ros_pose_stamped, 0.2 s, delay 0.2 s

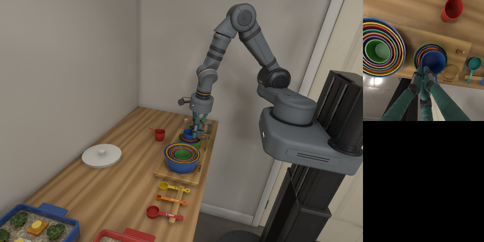R 421 -60 106, 6 -6 -100, 81 -57 8, 6. Base. Camera 315 812 608, 18 -88 -45, -97 -24 9
pose: {position: {x: 0.4215, y: -0.0602, z: 0.1059}, orientation: {x: 0.887, y: 0.459, z: 0.013, w: 0.038}}
gripper: {position: 0.0058}
base: {forward: 0.0000, left: 0.0000, turn_left: 0.000}

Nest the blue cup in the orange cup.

pose: {position: {x: 0.4213, y: -0.0604, z: 0.0927}, orientation: {x: 0.887, y: 0.459, z: 0.014, w: 0.039}}
gripper: {position: 0.0000}
base: {forward: -0.0001, left: 0.0000, turn_left: 0.000}
